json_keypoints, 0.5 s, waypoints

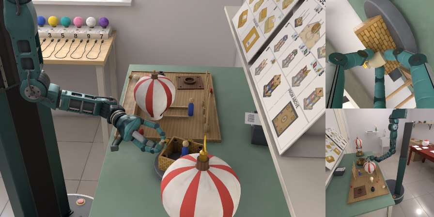R 476 153 74, 91 22 -36, -39 79 -48, 23, tips 0 -21 152, 15 9 151, -18 10 151. Base. Camera 1068 -591 838, -51 66 -54, 79 62 1
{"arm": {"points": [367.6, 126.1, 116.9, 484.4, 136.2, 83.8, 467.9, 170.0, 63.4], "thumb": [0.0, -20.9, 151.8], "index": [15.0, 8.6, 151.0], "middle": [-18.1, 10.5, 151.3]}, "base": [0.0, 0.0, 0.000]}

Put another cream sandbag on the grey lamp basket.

{"arm": {"points": [371.1, 128.0, 114.3, 485.2, 142.8, 77.4, 474.6, 165.1, 64.1], "thumb": [-1.0, -10.1, 146.9], "index": [11.0, 5.7, 149.0], "middle": [-8.1, -1.5, 144.3]}, "base": [0.1, 0.0, 0.000]}
